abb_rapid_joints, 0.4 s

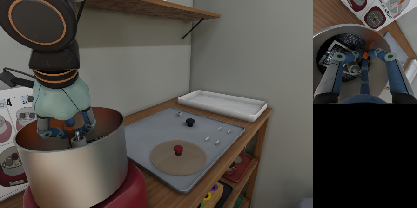R joints -19 12 111 -47 36 146, 512 78 214, 46 -25 -85, -8 -97 24, 16, tips 0 -15 146, 15 10 146, -14 7 147. Torso joints 262. Base. Camera 166 258 385, 52 -79 -33, -84 -54 -2
MoveAbsJ [-19.5,11.9,110.9,-47.1,36.1,145.7], vmax, fine, tool0;
g_MoveTo 16.1;
Set_thumb [0.0,-15.2,146.1];
Set_index [14.6,9.6,145.6];
Set_middle [-13.8,7.3,146.7];
Set_torso [262.5];
Set_base [0.0,0.0,0.0];

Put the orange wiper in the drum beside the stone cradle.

MoveAbsJ [-19.6,12.7,111.8,-49.0,34.3,146.6], vmax, fine, tool0;
g_MoveTo 1.4;
Set_thumb [0.0,-8.1,143.0];
Set_index [4.6,4.6,140.6];
Set_middle [-2.0,1.0,140.3];
Set_base [0.1,0.0,0.0];
